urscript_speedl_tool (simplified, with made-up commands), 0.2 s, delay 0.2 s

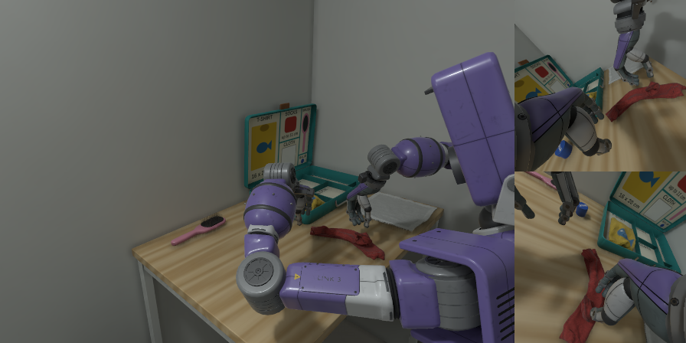R 314 495 918, 12 96 -23, -43 26 86, 29, tips 14 25 124, 21 69 125, 4 69 125, -13 69 122. L 128 458 896, 8 98 15, -46 17 -87, 39, tips 15 -20 124, 21 -74 125, 4 -74 125, -13 -75 122. Base. Camera 581, -1 33 94, 100 2 0

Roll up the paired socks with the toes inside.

right: speedl(in_tool([0.000, -0.095, 0.032, -0.43, 0.01, 0.00]), a=5)
right: rq_move(168)
right: set_thumb([0.000, 0.000, 0.000])
right: set_index([0.000, 0.005, 0.000])
right: set_middle([0.000, 0.000, 0.000])
right: set_ring([0.000, 0.005, 0.000])
left: speedl(in_tool([0.000, 0.000, 0.000, 0.00, 0.00, 0.00]), a=5)
left: rq_move(150)
left: set_thumb([0.000, 0.000, 0.000])
left: set_index([0.000, 0.000, 0.000])
left: set_middle([0.000, 0.000, 0.000])
left: set_ring([0.000, 0.000, 0.000])
set_base([0.000, 0.000, 0.00])
